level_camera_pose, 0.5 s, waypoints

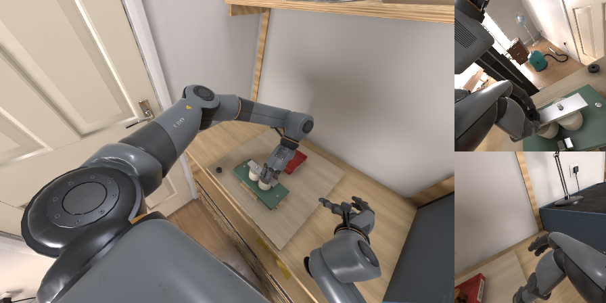R 362 469 211, 4 58 81, 100 0 -6, 85, tips 17 -4 124, 28 97 125, 6 97 124, -13 40 67. L 167 508 346, 0 100 -1, 63 1 77, 19, tips 18 -28 123, 25 -66 124, 6 -62 124, -14 -43 56. Base. Camera 638, 0 73 68, 100 0 0
R591617303504558581600500494085t500500500i500500500m500500500r500500500 L542627337500600499563501577019t500500500i500500500m500500500r500500500 B500500500

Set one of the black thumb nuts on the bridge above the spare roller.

R591617303504558581600500495085 L542627336499600500595501469004t501477492i499512496m500508496
